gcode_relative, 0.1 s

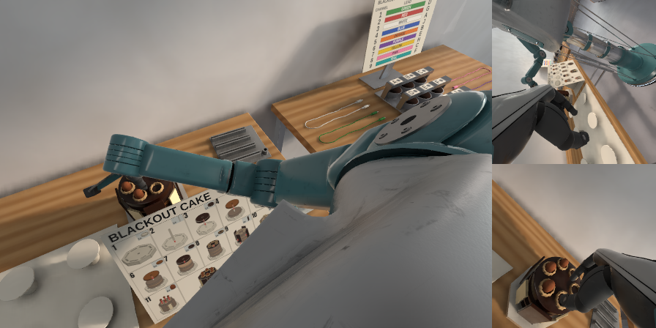R 516 -138 1077, 0 0 -100, 95 -32 0, 19, tips 15 23 124, 15 70 126, 6 43 74. L 289 502 1122, 48 -10 -87, 17 98 -2, 24, tips 15 -20 124, 15 -74 126, 7 -43 74. Base. Head -48 52. Camera 66 -55 1608, 41 -46 -79, -74 -67 0

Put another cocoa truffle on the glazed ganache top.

T1 G91 G1 X-10.3 Y-22.2 Z0.7
